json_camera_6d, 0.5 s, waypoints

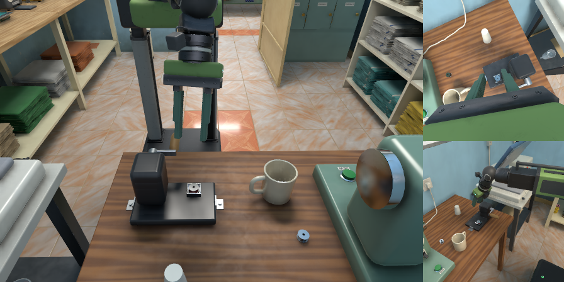R -43 -16 561, -7 97 23, -99 -10 12, 42. Camera 548, 0 -78 -63
{"arm": {"position": [-0.043, -0.016, 0.561], "rotation": [-0.140, 0.221, -0.965, -0.988, -0.096, 0.121], "gripper": 0.042}}

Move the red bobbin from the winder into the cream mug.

{"arm": {"position": [-0.043, 0.082, 0.641], "rotation": [-0.139, 0.212, -0.967, -0.988, -0.096, 0.121], "gripper": 0.042}}
